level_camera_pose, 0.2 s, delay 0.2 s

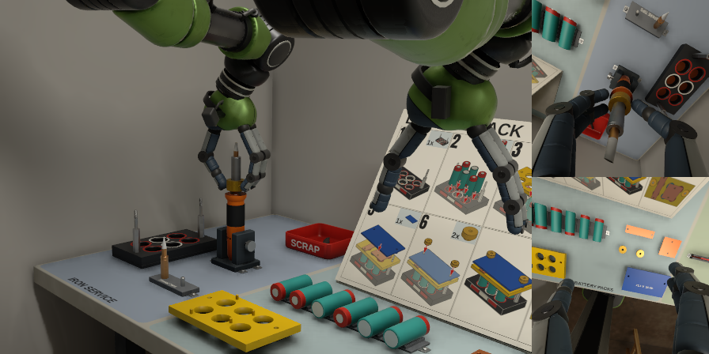R 194 176 725, 2 100 4, 87 0 -50, 126, tips 0 -75 146, 12 74 147, -12 74 147. L -48 233 1130, 8 100 -4, -89 9 44, 31, tips 0 24 144, 12 -24 146, -12 -24 146. Base. Camera 1178, 0 20 98, 100 -1 0
R548544431502600504587500450126t500500500i500500500m500500500 L488558532508600496411509544031t500500500i500500500m500500500 B500500500

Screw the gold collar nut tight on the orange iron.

L488558532507600504416508447035t500502501i500498500m500498501
